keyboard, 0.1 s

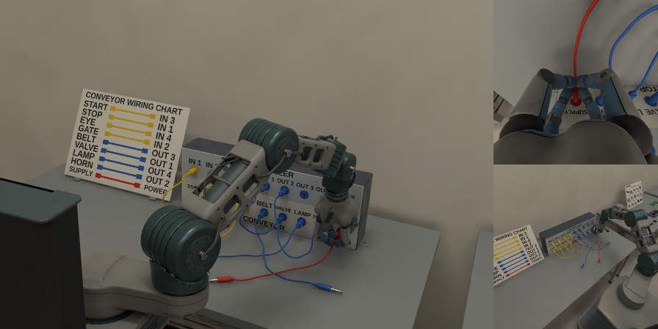R 274 772 1360, 12 96 27, -36 -21 91, 10, tips 0 -11 153, 13 0 154, 0 18 158, -19 0 159. Base. Camera 1625, 2 38 92, 100 -5 0

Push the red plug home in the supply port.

> d1 w2 x10 middle 0 -2 -2 ring 1 0 -1 B 0 0 -0.1
